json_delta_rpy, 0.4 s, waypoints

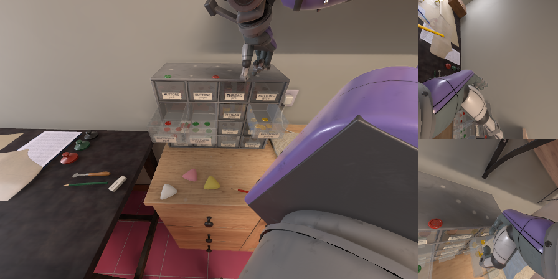R 320 -452 352, 0 -3 -100, 5 -100 3, 17, tips 17 24 107, 17 69 108, 6 44 74, -10 40 66. L 316 73 598, 30 -95 10, -91 -25 34, 96, tips 15 12 123, 21 -106 124, 4 -106 125, -13 -107 122. Camera 103 -59 498, 52 -53 -67, -71 -71 0

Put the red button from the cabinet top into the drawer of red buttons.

{"right": {"position": {"x": 113.3, "y": 31.3, "z": -6.2}, "rotation": {"roll": -0.3, "pitch": 0.0, "yaw": 1.9}, "thumb": {"thumb_x": 0.0, "thumb_y": 0.3, "thumb_z": 0.0}, "index": {"index_x": -0.2, "index_y": -0.5, "index_z": -0.1}, "middle": {"middle_x": 0.0, "middle_y": 0.0, "middle_z": -0.1}, "ring": {"ring_x": 0.0, "ring_y": 0.0, "ring_z": 0.1}}, "left": {"position": {"x": -0.2, "y": -0.2, "z": 0.1}, "rotation": {"roll": 0.0, "pitch": 0.0, "yaw": -0.1}}}
